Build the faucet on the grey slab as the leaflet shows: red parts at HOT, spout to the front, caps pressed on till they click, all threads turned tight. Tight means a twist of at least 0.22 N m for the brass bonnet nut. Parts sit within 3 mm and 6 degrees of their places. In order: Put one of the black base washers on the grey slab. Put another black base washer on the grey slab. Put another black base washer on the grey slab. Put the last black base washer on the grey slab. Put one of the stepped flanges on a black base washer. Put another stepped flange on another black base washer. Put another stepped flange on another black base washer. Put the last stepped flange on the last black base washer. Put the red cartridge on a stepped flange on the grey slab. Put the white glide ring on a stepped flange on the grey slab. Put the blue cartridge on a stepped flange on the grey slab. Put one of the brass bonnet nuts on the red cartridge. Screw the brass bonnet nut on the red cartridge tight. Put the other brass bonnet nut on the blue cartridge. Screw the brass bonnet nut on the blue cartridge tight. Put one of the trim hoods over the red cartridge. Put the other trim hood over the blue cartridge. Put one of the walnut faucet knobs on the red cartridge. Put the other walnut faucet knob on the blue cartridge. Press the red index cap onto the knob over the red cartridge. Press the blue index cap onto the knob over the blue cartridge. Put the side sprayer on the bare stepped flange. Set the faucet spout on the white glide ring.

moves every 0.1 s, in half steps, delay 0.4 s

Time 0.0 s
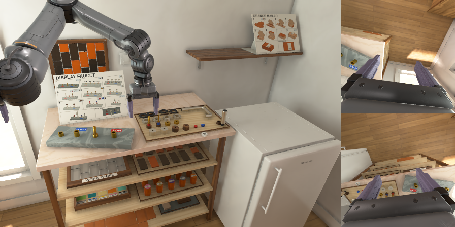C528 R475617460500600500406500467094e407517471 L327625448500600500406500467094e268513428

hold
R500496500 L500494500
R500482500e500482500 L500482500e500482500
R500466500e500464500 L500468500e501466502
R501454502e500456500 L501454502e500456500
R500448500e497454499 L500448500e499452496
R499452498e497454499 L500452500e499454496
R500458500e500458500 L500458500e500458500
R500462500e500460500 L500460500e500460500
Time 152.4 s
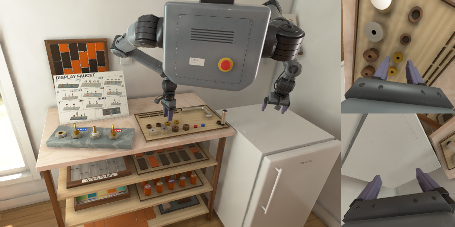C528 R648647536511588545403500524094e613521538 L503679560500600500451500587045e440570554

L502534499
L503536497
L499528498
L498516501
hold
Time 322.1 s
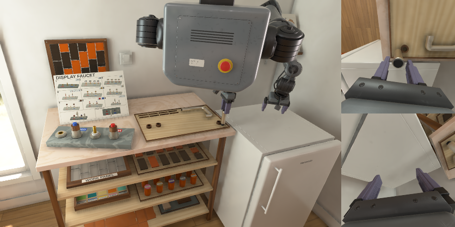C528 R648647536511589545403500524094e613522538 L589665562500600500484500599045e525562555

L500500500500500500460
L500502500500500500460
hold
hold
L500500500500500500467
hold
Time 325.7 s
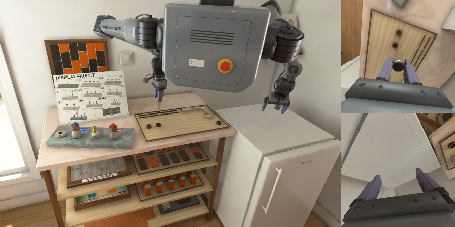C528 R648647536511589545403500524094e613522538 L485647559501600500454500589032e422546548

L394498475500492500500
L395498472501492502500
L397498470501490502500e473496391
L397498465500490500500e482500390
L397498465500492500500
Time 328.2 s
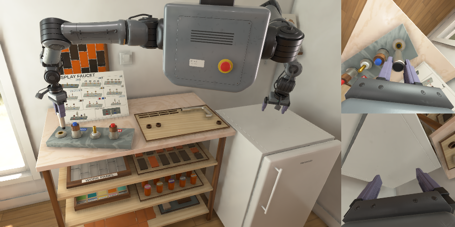C528 R648646536511588545403500524094e613522538 L361654518500600500425500566032e397541468

L479506475
L485514480
L494518494
L498512501
hold
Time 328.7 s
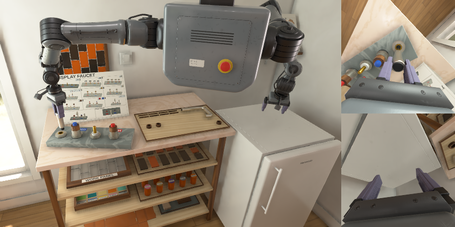C528 R648646536511588545403500524094e613522538 L360654516500600500425500566032e397541468

L499500498
hold
hold
hold
L500500500
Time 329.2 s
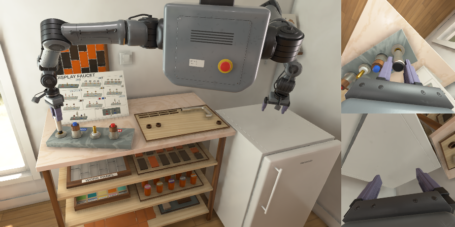C528 R648647536511589545403500524094e613522538 L358657514500600500425500566032e397542469

L500504500
L500508500
L500510500
L500508500e500510500
L499508503
L500508500
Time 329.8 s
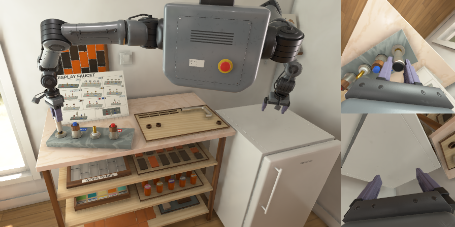C528 R648647536511589545403500524094e613522538 L358658514500600500425500566032e397543469

L500508500
L500508500
L499508503
L500506500
hold
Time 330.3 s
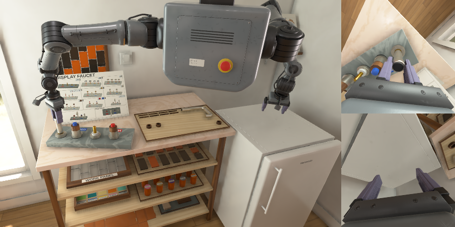C528 R648647536511588545403500524094e613522538 L358661514500600500425500566032e397545470

hold
L500500500
hold
hold
hold
hold
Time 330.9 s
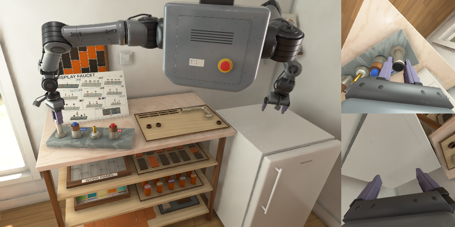C528 R648647536511588545403500524094e613522538 L358662514500600500425500566032e397545471

hold
L500500500500500500516
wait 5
L500496500
L500474500
L504454501498500501493
L525450511495496504500
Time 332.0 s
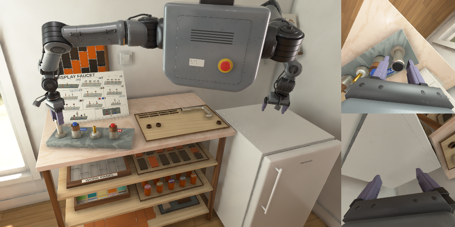C528 R648647536511588545403500524094e613522538 L358662514500600500425500566048e397545471

L549460521492494507500
L574480532488494508500
L587496538488492508500
L590502541488492508500e495510529
L591502539488494508500
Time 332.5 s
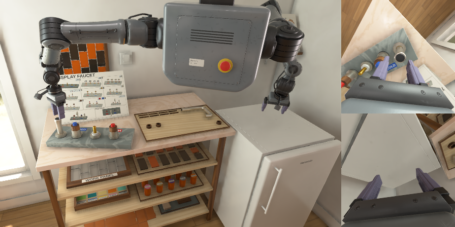C528 R648647536511589545403500524094e613522538 L362653515498600498423500564048e397541467

L592502540488494508500
L590502541488492508500
L589504539487492506500e496500592
L591504539487492506500e503504602
L591502539487492506500
